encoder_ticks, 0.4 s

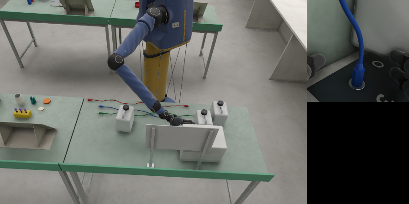R joints 72 65 -111 91 0 12 62, 848 -409 70, 59 58 -57, 28 51 81, 104, tips 0 -64 178, 15 59 181, -15 65 180. Torso joints 932. Base. Camera 1557 -1356 1577, -54 43 -73, 58 81 5
2869,2793,782,3084,2045,2180,2755,104,0,-64,178,15,59,181,-15,65,180,932,0,0,2048

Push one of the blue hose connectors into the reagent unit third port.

2897,2850,786,3145,1995,2171,2744,146,0,-87,175,15,83,177,-15,79,178,932,0,0,2048
